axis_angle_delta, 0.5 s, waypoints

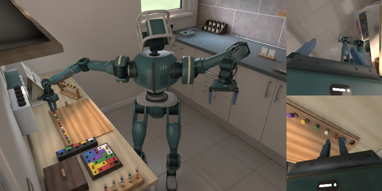R 90 -761 85, 0 0 -100, -18 -98 0, 26. L 344 380 354, 0 0 -100, 0 -100 0, 110. Base. Camera 1408 141 1013, -85 -14 -51, -14 99 -4

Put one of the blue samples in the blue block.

right position: -2.9 -3.0 0.0; rotation: -0.86 0.33 0.39 0.3
left position: 0.0 0.0 0.1
base: 0.0 0.0 0.0
